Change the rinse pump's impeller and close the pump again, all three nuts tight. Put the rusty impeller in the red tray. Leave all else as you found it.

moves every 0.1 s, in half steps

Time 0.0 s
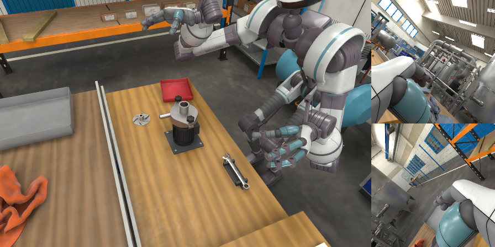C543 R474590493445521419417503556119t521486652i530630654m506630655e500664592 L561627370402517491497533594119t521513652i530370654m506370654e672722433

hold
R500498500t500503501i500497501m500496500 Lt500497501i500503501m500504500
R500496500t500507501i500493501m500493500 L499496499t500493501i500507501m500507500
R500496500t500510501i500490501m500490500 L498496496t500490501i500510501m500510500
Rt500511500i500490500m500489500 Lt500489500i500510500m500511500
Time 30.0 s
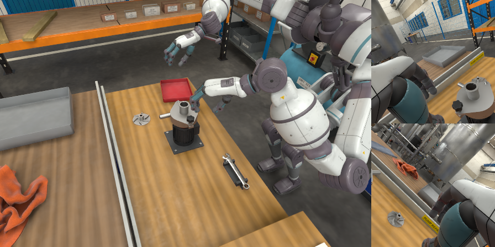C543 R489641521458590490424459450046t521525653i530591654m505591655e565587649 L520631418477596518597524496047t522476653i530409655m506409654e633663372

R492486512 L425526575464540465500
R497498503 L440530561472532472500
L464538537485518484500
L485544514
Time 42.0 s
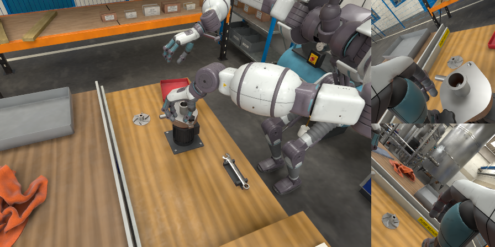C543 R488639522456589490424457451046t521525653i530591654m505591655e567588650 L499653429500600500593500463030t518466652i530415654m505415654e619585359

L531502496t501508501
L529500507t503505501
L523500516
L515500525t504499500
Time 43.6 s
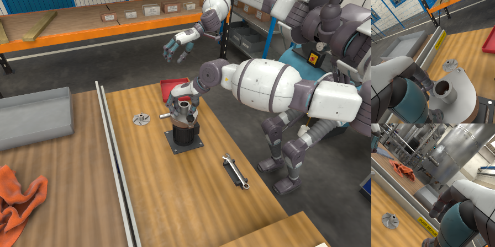C543 R488639523456589490424457451046t521525653i530591654m505591655e567588650 L500653437500600500593500464029t523464652i530414655m505415654e617585361

L478500477t492503500
L487500470t494505500
L500500467t497507501
L511500467t500509501e519498488
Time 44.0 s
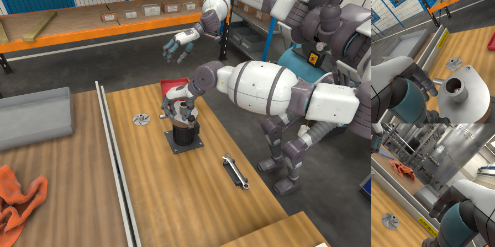C543 R488639522456589490424457451046t521525653i530591654m505591655e567588650 L497653432500600500593500463029t515464652i530415655m505415654e617586361

L524500468t503508502e530494481
L537498468t504507501
L546500490t505503501
L548498522t504497500i499503499
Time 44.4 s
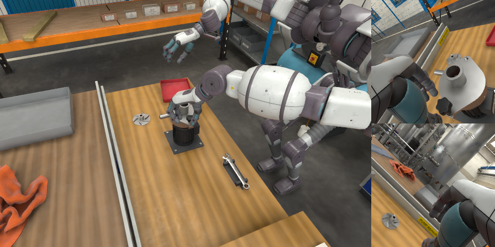C543 R488639522456589489425457451046t521525653i530591654m505591655e567588650 L504653426500600500593500463038t519473653i530415655m505415654e625586356

L533500529t503493500i499506500m501504501
L512500516500498500500t501493500i500506500
Lt500494500i500505500m500505500
Lt500495500i500506500m500506500
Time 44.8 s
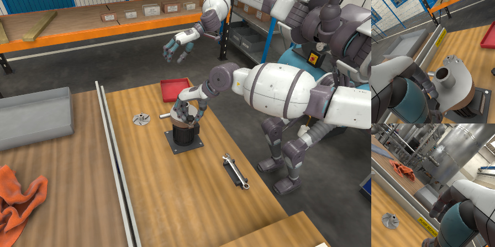C543 R488639523456589489424457451046t521525653i530591654m505591655e567588650 L508653431499600500593501464025t521466653i530421655m506419655e626585356

Lt500500499i500506500m500506500
L500500497500498500500t500501500i500501500m500506500
L499502499499476499500t500492498i500505498m500502498e497512500
L500502500499450499500t501483496i500509497m500503498e489528503
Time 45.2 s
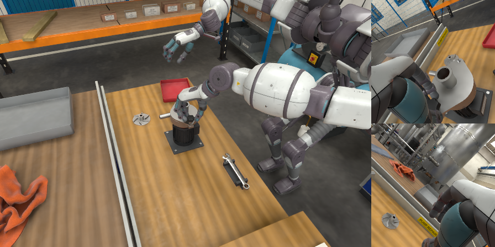C543 R488639522456589490424457451046t521525653i530591654m505591655e567588650 L508653430500600500595500470023t522466653i530423655m506423655e626586356

L500502500500434500500t502476493i499514495m500505497
L497500500500422500500
L497500500500414500500t502479494i499515495m500507497e451490531
L497500500497406500500m501507497
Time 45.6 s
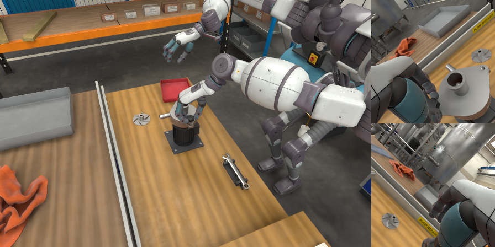C543 R488639522456589490424457451046t521525653i530591654m505591655e567588650 L508653430500600501597500524020t522463653i530423655m505422655e620588359

L497500500497400500500e424484555
L497500500497396500500
L497500500497394497500e413492573
L499504499497394497500e413492578
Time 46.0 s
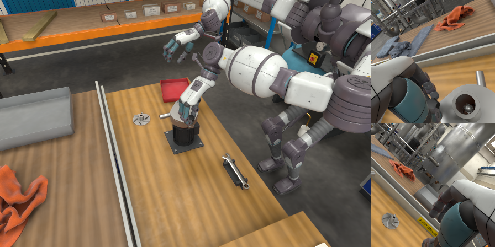C543 R488639522456589490424457451046t521525653i530591654m505591655e567588650 L507653430499600502555499583020t522463653i530424655m506422654e604587371

Re501502501 L499500501497396497500e421446591
Re501498501 L500498500497418497500e440428578
L500494500497458497500e467442551
L501498499e491464522
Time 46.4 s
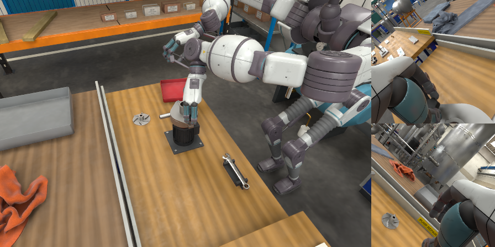C543 R488639523456589490424457451046t521525653i530591654m505591655e567588650 L507653430499600500502500600020t521463653i530424655m506422654e593577384

L500490500e496470513
L501492501e498480509
L499492501e500484506
Le499502501
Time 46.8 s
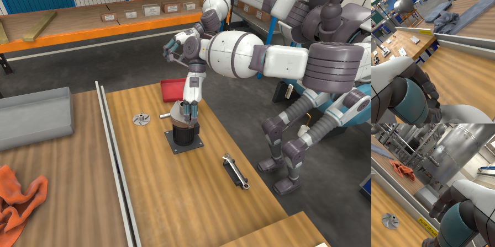C543 R488639522456589490424457451046t521525653i530591654m505591655e567588650 L507651430500600500502500600020t521463653i530424655m506422654e593572386

hold
hold
L504476496e506460508
L507458490500506500500e519438503
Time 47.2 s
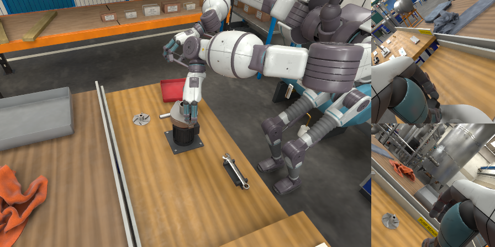C543 R488639522456589490424457451046t521525653i530591654m505591655e567588650 L507650429500600500502500600020t521463653i530424655m506422654e593570386

L515474471500530500500e544460467
L527518452500556500500
L528556445500568500500
L522576455500572500500
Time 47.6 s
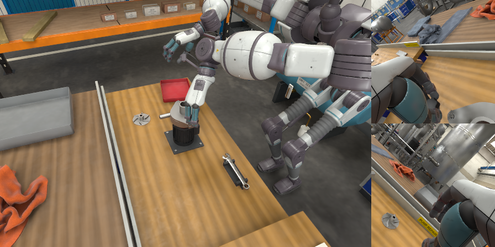C543 R488639522456589489425457451046t521525653i530591654m505591655e567588650 L511651422500600499535501594020t521463653i530424655m506422654e605566375

L517588467500572500500
L514590475500572500500
L516592477501572501500e568550440
L514592475501572501500e565550446
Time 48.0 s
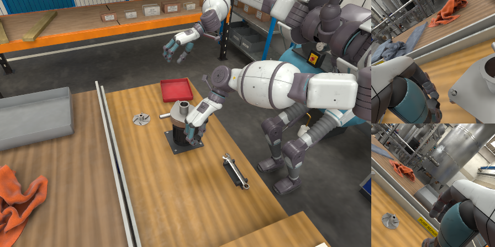C543 R488639523456589489424457451046t521525653i530591654m505591655e567588650 L514670416501600498577500564020t521463653i530424655m506422654e617577362

L514590472501572501500e560548452
L513586477501566501500e552544463
L512572484501548501500e536534475
L504548490501526501500
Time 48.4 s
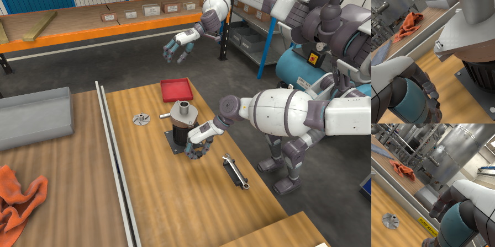C543 R488639522456589490425457451046t521525653i530591654m505591655e567588650 L517687411500600498597500524020t521463653i530424655m506422654e627585355

L501536496501512501500
L501536499
L501532499
L500528500t502484496i500511496m500505498
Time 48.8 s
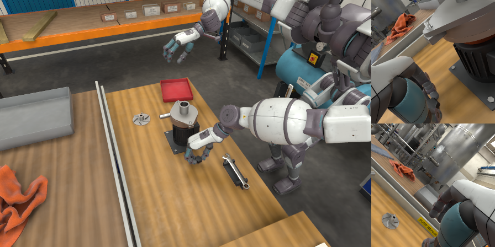C543 R488639522456589490424457451046t521525653i530591654m505591655e567588650 L517694411500600499598501519020t521463653i530424655m506422654e627589355

L500520500t500495499i500504499m500502499
Lt500501500i500499500m500499500
L500500500
Li500499500m500499500
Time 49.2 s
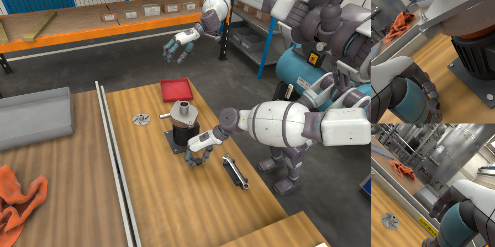C543 R488639522456589490424457451046t521525653i530591654m505591655e567588650 L517696411500600499598501519023t521465653i530422655m506421655e627591355

Lt500501500i500499500m500499500
Lt500503500i500497500m500497500
Lt500507500i499491500m500493500
Lt500509500i499489500m500490500
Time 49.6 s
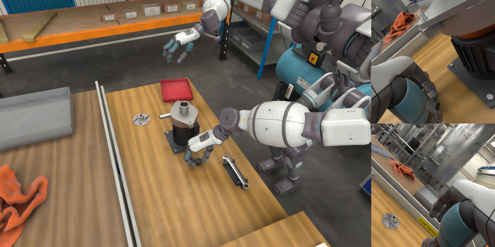C543 R488639522456589490424457451046t521525653i530591654m505591655e567588650 L517696411500600499598501519030t521468653i530418655m506418655e627591355

Lt500508500i500490500m500491500
hold
hold
L500474500e501478501
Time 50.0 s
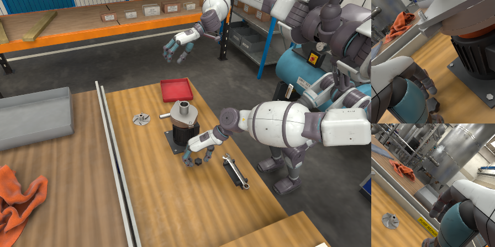C543 R488639522456589490424457451046t521525653i530591654m505591655e567588650 L517696411500600499598501519047t521475653i530409655m506409655e627591355

L500448500e510462498
Re500502500 L499426501496508502500t500503500i500497500m500496500e515454498
L500420506493518502500t500506500i500494500m500494500e517450499
L496400513488532505500e523440499
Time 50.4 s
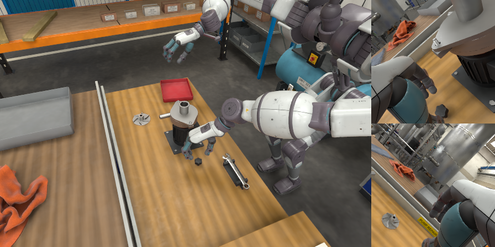C543 R488639522456589490424457451046t521525653i530591654m505591655e567588650 L517683411498600496599502513052t521478653i530406655m506405655e630582354

L497388516483542507500
L497378519481548507500e535450494
L495380520479550508500
L490386532479554508500e524466497
